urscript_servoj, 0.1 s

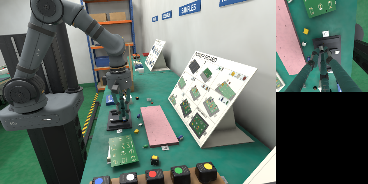R joints -33 -67 22 112 -14 53 -128, 135 417 42, -1 1 -100, 55 -83 -1, 18. Torso joints 663. Base. Camera 775 440 396, -93 7 -36, 10 99 -7
servoj([-0.5742, -1.1621, 0.3884, 1.9470, -0.2395, 0.9293, -2.2408])
rq_move(219)
set_torso([0.663])
set_base([0.000, 0.000, 0.0000])

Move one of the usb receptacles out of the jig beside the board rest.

servoj([-0.5144, -1.1507, 0.3157, 1.9993, -0.2486, 0.9575, -2.1316])
rq_move(226)
set_base([0.000, 0.000, -0.0001])
